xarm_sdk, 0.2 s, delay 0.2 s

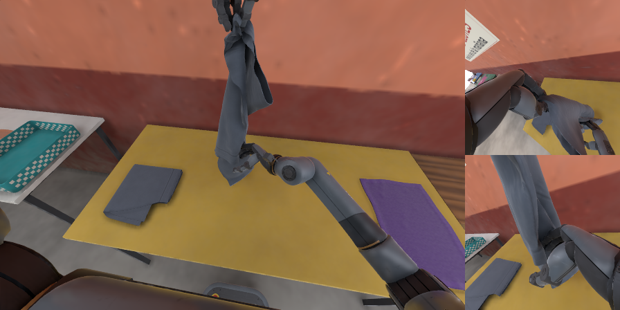R 527 55 476, -6 81 -58, 100 9 2, 64, tips 17 7 124, 27 87 125, 6 87 125, -16 87 121. L 564 62 876, -1 0 -100, -67 -74 1, 0, tips 16 -43 122, 24 -58 125, 6 -57 124, -13 -51 121. Base. Head 9 49. Camera 128 12 963, 65 10 -75, 15 -99 0
right.set_servo_cartesian([527.0, 54.6, 475.6, 178.5, -54.6, 96.1])
right.set_gripper_position(562)
right.move_thumb(16.7, 6.6, 123.5)
right.move_index(27.2, 86.5, 125.0)
right.move_middle(5.6, 86.8, 124.7)
right.move_ring(-16.2, 87.1, 120.8)
left.set_servo_cartesian([564.1, 61.6, 876.1, 179.5, 0.5, -42.2])
left.set_gripper_position(0)
left.move_thumb(16.0, -43.3, 121.6)
left.move_index(24.5, -58.1, 125.3)
left.move_middle(5.6, -56.6, 124.2)
left.move_ring(-12.9, -50.9, 121.1)
base.move(0.0, 0.0, 0.0)
head.move(8.6, 48.7)

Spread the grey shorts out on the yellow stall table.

right.set_servo_cartesian([526.2, 69.2, 474.9, 178.5, -54.2, 96.6])
right.set_gripper_position(462)
right.move_thumb(16.8, 12.3, 123.5)
right.move_index(27.1, 81.6, 125.0)
right.move_middle(5.6, 80.9, 124.7)
right.move_ring(-16.0, 81.2, 120.8)
left.set_servo_cartesian([563.7, 61.7, 877.1, 179.5, 0.4, -42.2])
left.move_thumb(20.3, -65.8, 110.4)
left.move_index(22.6, -38.5, 116.6)
left.move_middle(5.6, -48.3, 120.2)
left.move_ring(-13.0, -50.8, 121.0)
head.move(8.7, 48.6)
